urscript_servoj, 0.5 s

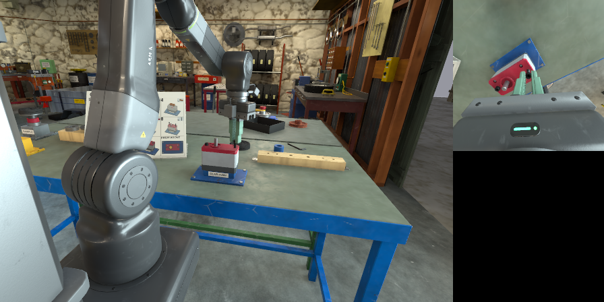R joints 16 22 97 0 61 -168, 434 -174 143, 0 0 -100, -47 -88 0, 11. Torso joints 449. Base. Camera -264 -262 367, 92 15 -36, 17 -98 2
servoj([0.2765, 0.3887, 1.6919, 0.0027, 1.0599, -2.9300])
rq_move(229)
set_torso([0.449])
set_base([0.000, 0.000, 0.0000])

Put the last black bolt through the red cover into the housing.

servoj([0.2746, 0.4134, 1.7134, 0.0017, 1.0125, -2.9277])
rq_move(255)
